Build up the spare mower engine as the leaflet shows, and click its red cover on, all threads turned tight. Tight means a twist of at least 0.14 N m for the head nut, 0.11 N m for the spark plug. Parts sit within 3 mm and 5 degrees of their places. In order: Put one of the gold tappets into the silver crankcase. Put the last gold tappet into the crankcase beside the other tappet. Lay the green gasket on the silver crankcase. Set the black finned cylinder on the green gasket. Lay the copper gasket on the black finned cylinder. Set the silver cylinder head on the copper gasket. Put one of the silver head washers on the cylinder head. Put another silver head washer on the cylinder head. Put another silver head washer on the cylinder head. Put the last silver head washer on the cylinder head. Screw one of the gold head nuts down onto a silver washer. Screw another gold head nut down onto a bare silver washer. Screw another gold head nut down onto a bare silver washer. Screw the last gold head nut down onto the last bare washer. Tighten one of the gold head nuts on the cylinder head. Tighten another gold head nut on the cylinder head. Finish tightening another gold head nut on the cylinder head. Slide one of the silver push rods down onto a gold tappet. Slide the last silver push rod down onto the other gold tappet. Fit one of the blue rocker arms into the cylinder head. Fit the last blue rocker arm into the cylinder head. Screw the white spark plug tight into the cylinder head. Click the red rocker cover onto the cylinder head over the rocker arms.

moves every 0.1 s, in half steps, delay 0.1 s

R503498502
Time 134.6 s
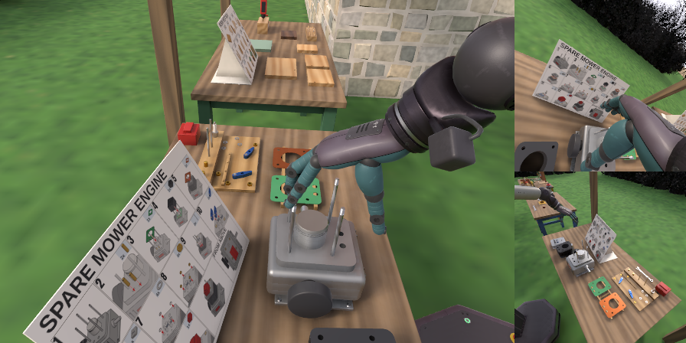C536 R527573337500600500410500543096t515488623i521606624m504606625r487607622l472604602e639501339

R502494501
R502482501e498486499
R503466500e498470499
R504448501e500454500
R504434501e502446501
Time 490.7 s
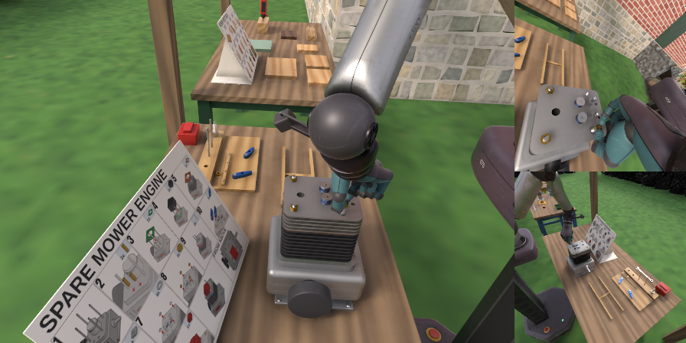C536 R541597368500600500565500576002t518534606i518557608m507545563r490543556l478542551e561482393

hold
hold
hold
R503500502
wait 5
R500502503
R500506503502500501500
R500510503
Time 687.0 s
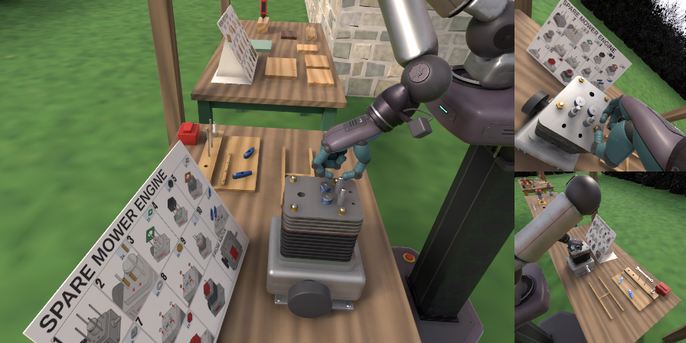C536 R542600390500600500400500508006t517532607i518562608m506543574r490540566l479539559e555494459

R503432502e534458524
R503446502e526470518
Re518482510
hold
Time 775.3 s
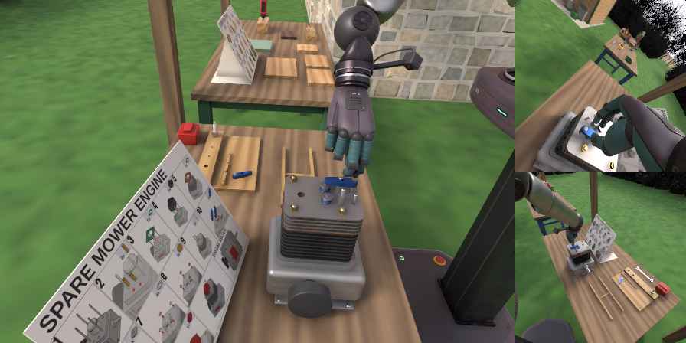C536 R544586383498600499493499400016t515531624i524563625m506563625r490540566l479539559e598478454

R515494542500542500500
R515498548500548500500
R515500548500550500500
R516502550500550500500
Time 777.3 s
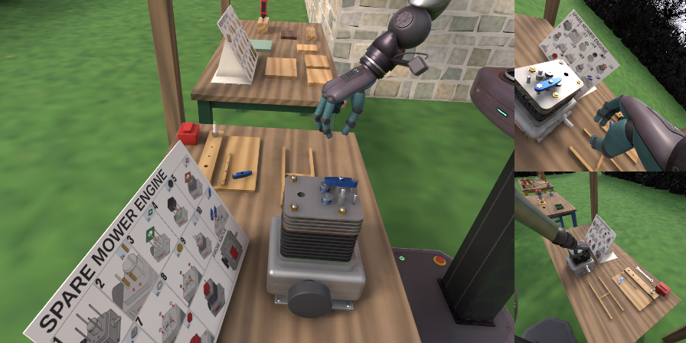C536 R545588420499600501401499486024t515527624i524566625m506567626r490540566l479539559e617463448

R452504554500550500500e477514469
R448504554500550500500e469518481
R445506554500550500500
R438504554500552500500
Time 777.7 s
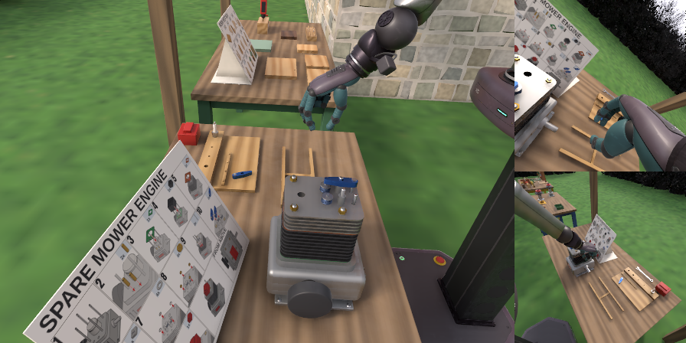C536 R537589428500600501401499514024t515527624i524566625m506567626r490540566l479539559e614465442

R432506555500552500500
R428504554500552500500
R424504556500550500500
R422506555500550500500
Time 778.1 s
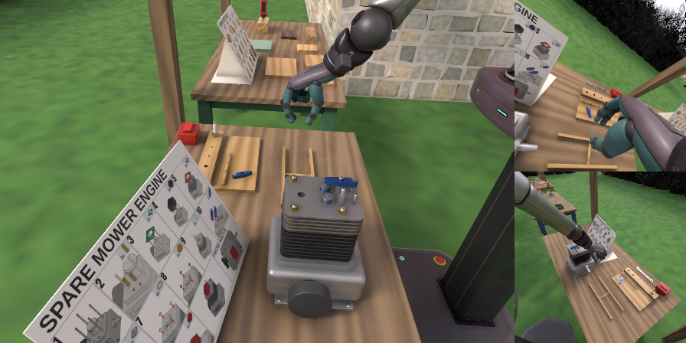C536 R526590437500600501409500541024t515527624i524566625m506567626r490540566l479539559e607470442

R419510556500550500500
R418516555500550500500
R416520556500552500500
R418528555500552500500
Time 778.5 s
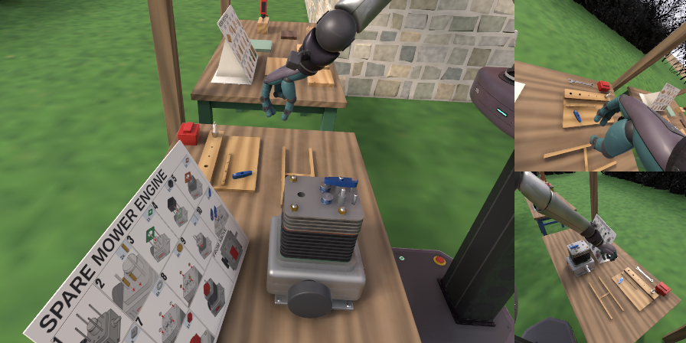C536 R513591446501600501424500565024t515527624i524566625m506567626r490540566l479539559e597478445

R418538555499550502500
R419558553499550502500
R424578552500548503500
R437604544502540501500e429638489
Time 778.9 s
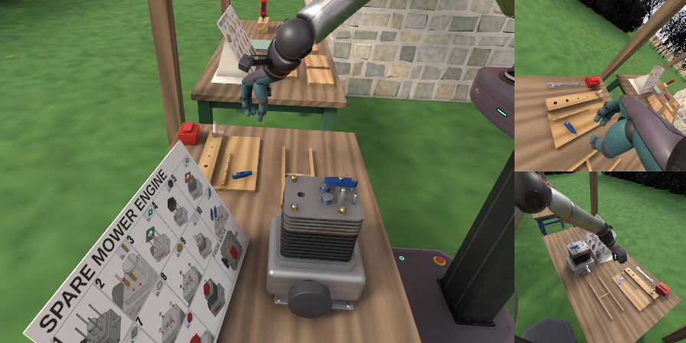C536 R499597454501600500445500583024t515527624i524566625m506567626r490540566l479539559e586492446

R455622532502528501500e439638489
R475636519e452630488
R489640509e465620487
R498638503499502502500e472614488
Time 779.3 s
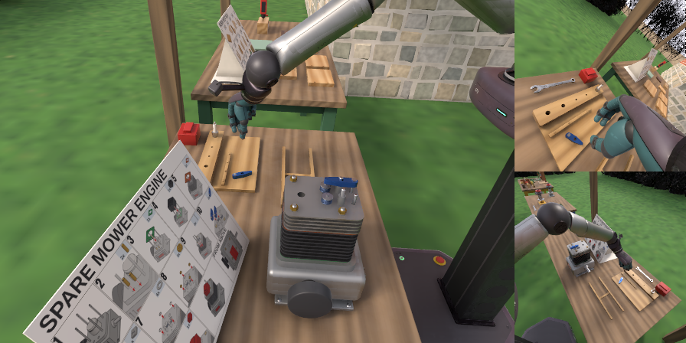C536 R490615460501600500461500592024t515527624i524566625m506567626r490540566l479539559e576513445

R502628501
R503604502
R502578501
R502546501
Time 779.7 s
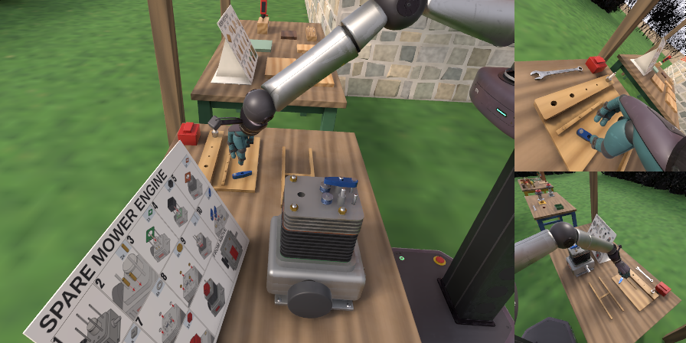C536 R490637460501600500462500593024t515527624i524566625m506567626r490540566l479539559e572530443

hold
hold
hold
hold
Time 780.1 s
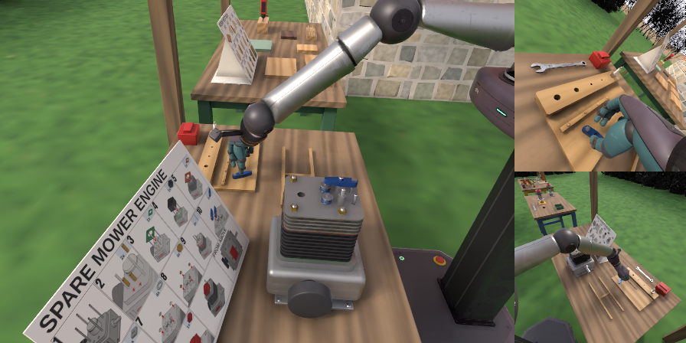C536 R490643460501600500462500593024t515527624i524566625m506567626r490540566l479539559e572535443

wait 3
R503514502502502501500
R503530502500502503500
R504536501
R504530501
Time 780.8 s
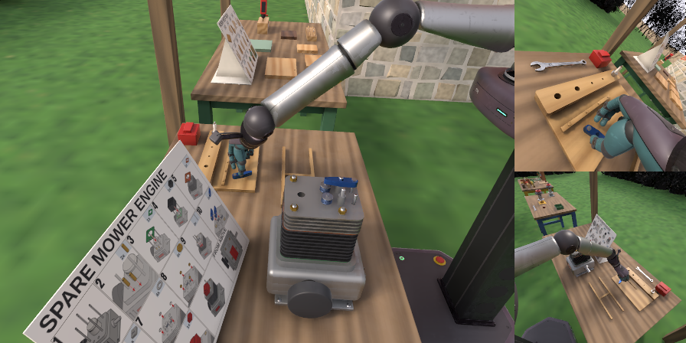C536 R490645460500600500463500593024t515527624i524566625m506567626r490540566l479539559e571537443

hold
R503508502
hold
hold
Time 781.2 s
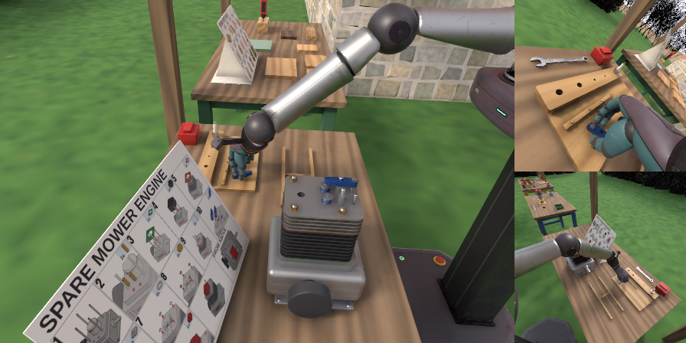C536 R490648460500600500463500593024t515527624i524566625m506567626r490540566l479539559e571540442

hold
Rt500499500
hold
R503500500
hold
Ri500501500
Rt499499501
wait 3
Rt500505500i500495500m500495500
hold
Rt500506500i500495500m500495500
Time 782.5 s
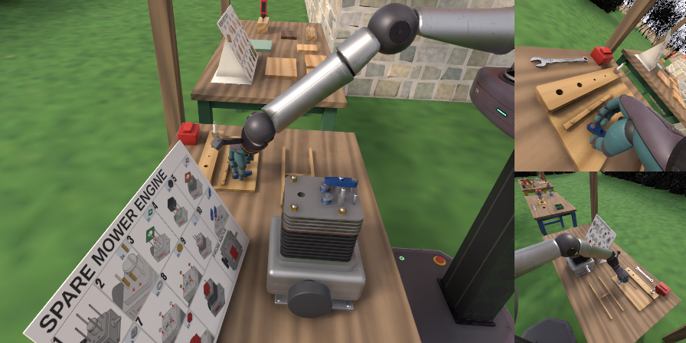C536 R490648460500600500463500593021t515528625i524565626m506565626r490540566l479539559e571540442

Rt500507500i500494500m500494500
Rt500507500i500495500
Rt500508499i500494500m500497500
Rt500506498i500498499m500498499
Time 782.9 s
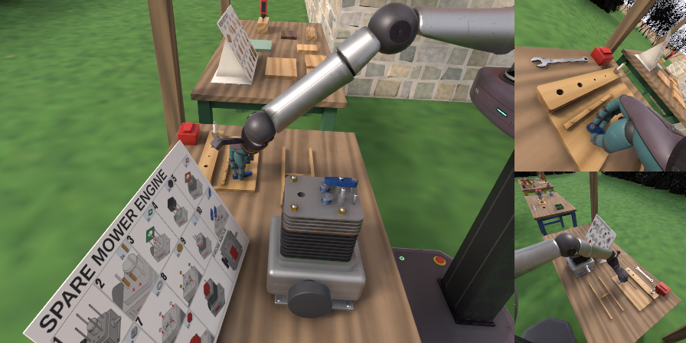C536 R490648460500600500463500593013t515531626i524559626m506560626r490540566l479539559e571540442

Rt501511496i499497498m500496497r500501498l500500499
Rt501515495i499495498m500494497r500500497l500500497
Rl501500497
R502496504i499494498r500500497
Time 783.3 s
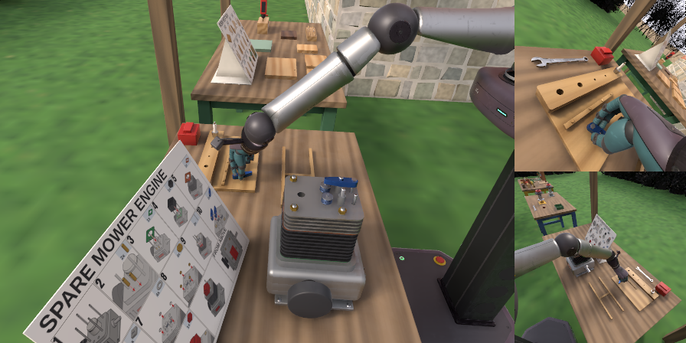C536 R490648460500600500463500593011t515533625i524559626m507559625r490540564l479539557e571540442

R502488504r500500497l501501498
R502474504l501500498
R502456501t502514496m499493497r500500497l500500498
R502454501l500500498
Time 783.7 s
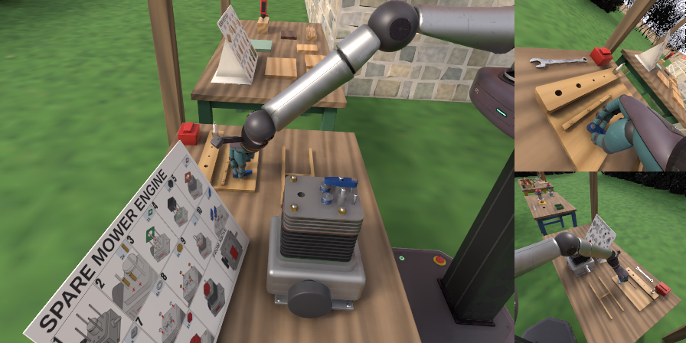C536 R490647460500600500463500593011t514533625i524559625m507560626r490540561l479539555e571539443

hold
Rr500501497l500501498
hold
R502496501
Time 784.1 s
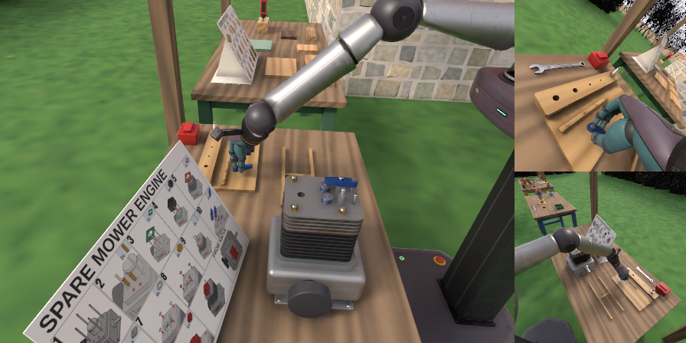C536 R490642460500600500463500593011t515533625i524559625m506560626r490540558l479540553e572534443

hold
Rr500501499l500501499
hold
R503482500
R503454500r499502499
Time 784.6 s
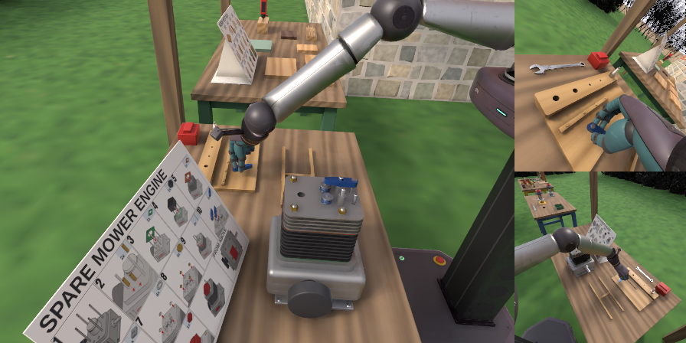C536 R490642460500600500463500593011t515533625i524559625m506560626r490542556l478541551e572534443

R507418497500498500500e508430499
R511388495500496500500e517402500
R520368489500490500500e526380498
R529360484500486500500
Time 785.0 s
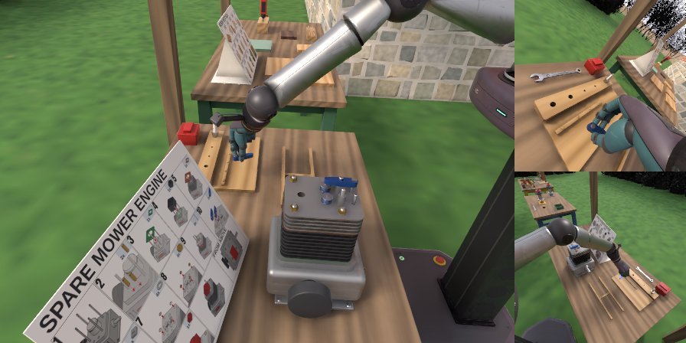C536 R491629459499600500462499592011t515533625i524559625m506560626r490543556l478541551e573524443

R539362476498478499500
R552368468500470497500
R563378459501462498500
R575394452501456498500
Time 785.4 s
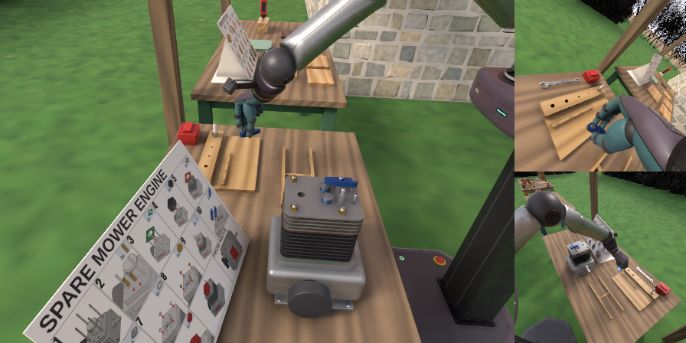C536 R496608455500600500450500587011t515533625i524559625m506560626r490543556l478541551e580503444

R582414445500454500500e579388492
R586434443500452500500
R587452442500450500500
R586466443500450500500
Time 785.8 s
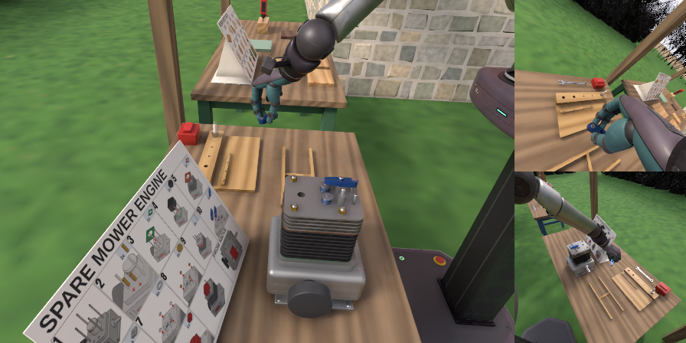C536 R509594447499600501430499571011t515533625i524559625m506560626r490543556l478541551e592483443

R586476443498450499500
R586484443500450497500
R584490444500450497500
R582492443500450500500
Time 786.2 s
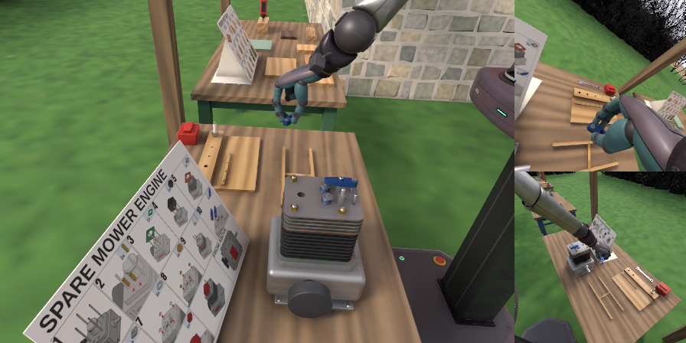C536 R522590437500600501413499549011t515533625i524559625m506560626r490543556l478541551e603473442

R576494444500448500500
R572494443500448500500
R566494444500450500500
R561494445498450499500
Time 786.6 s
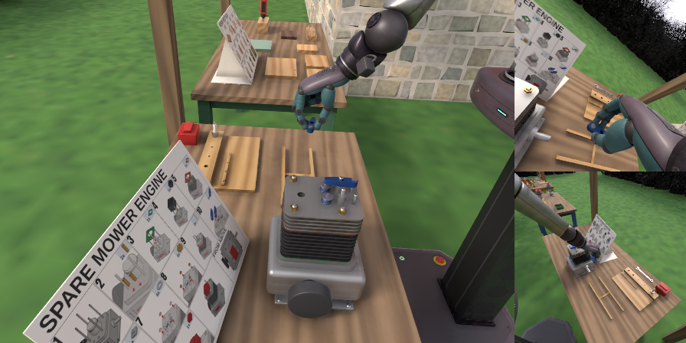C536 R533589429499600501403499526011t515533625i524559625m506560626r490543556l478541551e611467440

R556494444498450499500
R550494447500450500500
R545494446500450500500
R540494447500450500500
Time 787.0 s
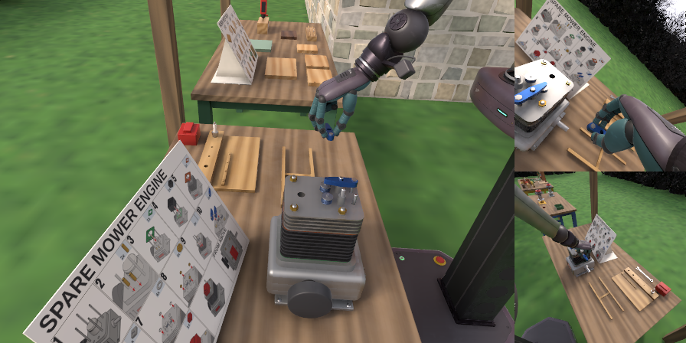C536 R543588419499600501400499495011t515533625i524559625m506560626r490543556l478541551e616464441

R535494446500450500500
R531492446500450500500
R525492447500448500500
R520492448500448500500
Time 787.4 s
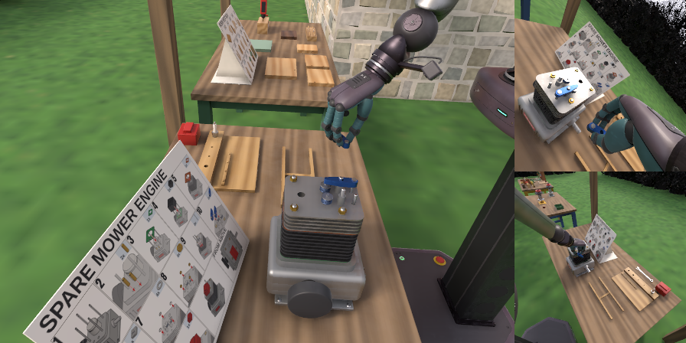C536 R548588410499600501405499468011t515533625i524559625m506560626r490543556l478541551e617463446

R514492449498448499500
R510492448497450500500
R504494449497450500500
R500494448499450502500
